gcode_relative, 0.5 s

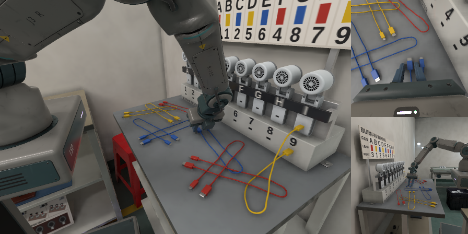R 559 53 821, 4 57 -82, 100 -7 0, 26. Camera 310 -468 1173, 26 85 -46, 94 -32 -7

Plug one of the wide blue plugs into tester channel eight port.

G91 G1 X0.4 Y0.7 Z-6.7
